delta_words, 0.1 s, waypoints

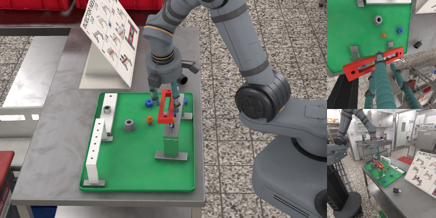R -9 934 1178, 7 97 23, -55 -16 82, 58. Camera 1090, -2 63 77, 100 3 0

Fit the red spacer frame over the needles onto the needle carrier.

R right 8 up 2 near 2 cw 2 tipright 1 close 9
